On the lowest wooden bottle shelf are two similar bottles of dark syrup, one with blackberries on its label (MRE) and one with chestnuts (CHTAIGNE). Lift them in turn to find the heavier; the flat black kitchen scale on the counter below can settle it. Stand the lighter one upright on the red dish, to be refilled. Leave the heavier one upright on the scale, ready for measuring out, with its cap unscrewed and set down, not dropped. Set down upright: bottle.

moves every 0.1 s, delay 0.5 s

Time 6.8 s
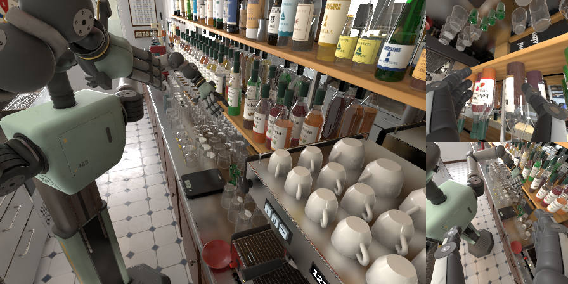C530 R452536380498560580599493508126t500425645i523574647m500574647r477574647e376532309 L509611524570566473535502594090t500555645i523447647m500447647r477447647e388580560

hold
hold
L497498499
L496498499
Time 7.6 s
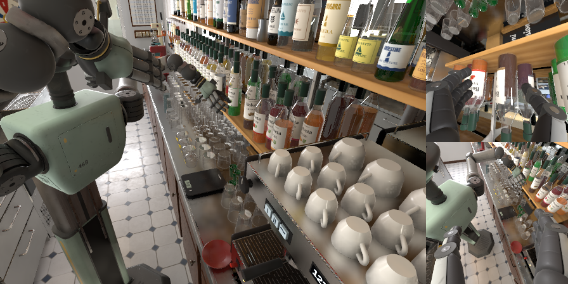C530 R452536380498560580599493508126t500425645i523574647m500574647r477574647e376532309 L512609526576561479527500596090t500555645i523447647m500447647r477447647e387582560

L519499499500486500500
L524499498500484500500
L524498499500484500500
L524498500501484500500e541491504
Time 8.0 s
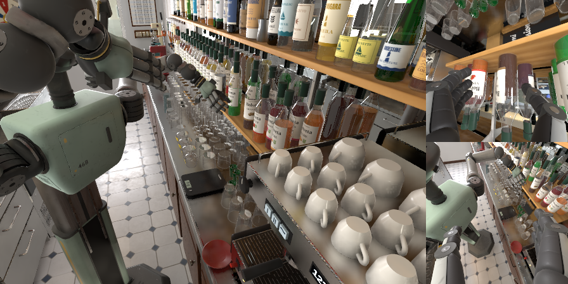C530 R452536380498560580599493508126t500425645i523574647m500574647r477574647e376532309 L512609526576561479527500596090t500555645i523447647m500447647r477447647e386582560

L522499500501486499500
L521499500500490499500
L520499501500494500500
L519500502
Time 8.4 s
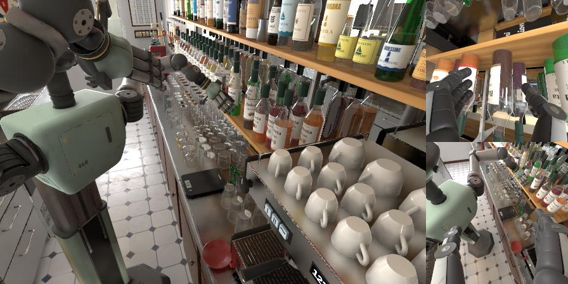C530 R452536380498560580599493508126t500425645i523574647m500574647r477574647e376532309 L520609526578562493508500600090t500555645i523447647m500447647r477447647e396578562

L519500502
L519500502
L517499501
L512499500
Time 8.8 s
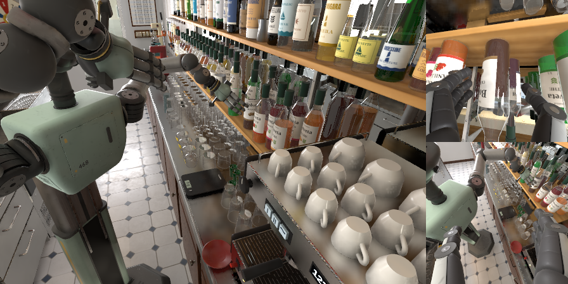C530 R453536380498560580599493508126t500425645i523574647m500574647r477574647e376532309 L531609527578562507490500600090t500555645i523447647m500447647r477447647e412575563

L507499500
hold
hold
hold
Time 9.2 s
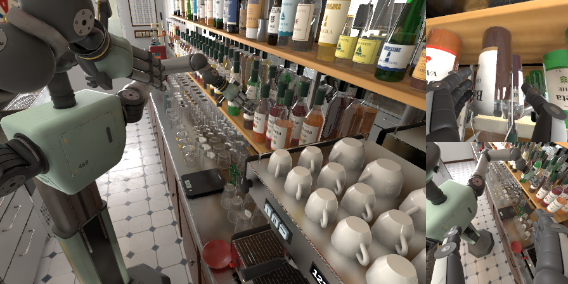C530 R452536380498560580599493508126t500425645i523574647m500574647r477574647e376532309 L540609529578562508489500599090t500555645i523447647m500447647r477447647e422576562

hold
hold
hold
Lt500496500i500503500m500503500r500503500
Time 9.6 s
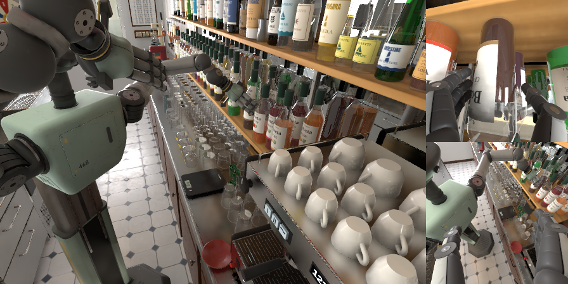C530 R452536380498560580599493508126t500425645i523574647m500574647r477574647e376532309 L544609529578562508489500599090t500555645i523447647m500447647r477447647e426576562

Lt500492500i500506500m500506500r500506500
Lt500489500i500510500m500510500r500510500
Lt500490500i500511500m500511500r500511500
Li500512500m500512500r500512500
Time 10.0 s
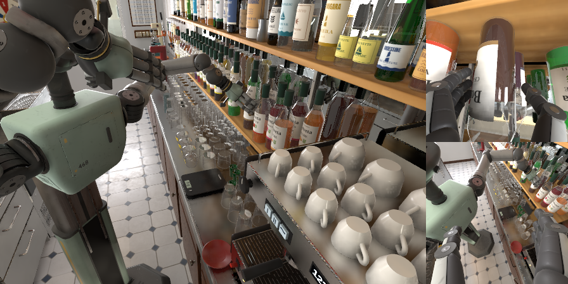C530 R452536380498560580599493508126t500425645i523574647m500574647r477574647e376532309 L544609529578562508489500599090t500555645i523447647m500447647r477447647e426576562

Lt500495500i500499500m500498500r500511500
Lt500505500r500505500
Lt500499500i500503499m500503499r500501499
Lt500484499i500513499m500513499r500509499
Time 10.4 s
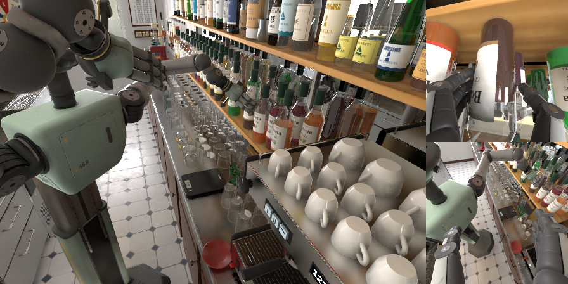C530 R452536380498560580599493508126t500425645i523574647m500574647r477574647e376532309 L544609529578562508489500599079t500549645i523452647m500452647r477452647e426576562

Lt500470494i500520498m500520498r500517497
Lt500468493i500519498m500519498r500518497
Lt500465490i500523496m500523496r500522495
L498494500
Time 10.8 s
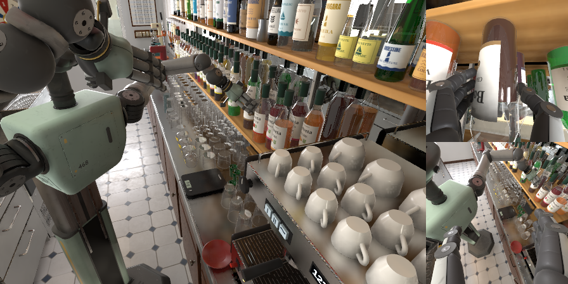C530 R452536380498560580599493508126t500425645i523574647m500574647r477574647e376532309 L544609528578562508489500599074t500545645i523455647m500454647r477460647e426576562

L498485500r500522496
L498479499r500521496
L497481499
L496485498
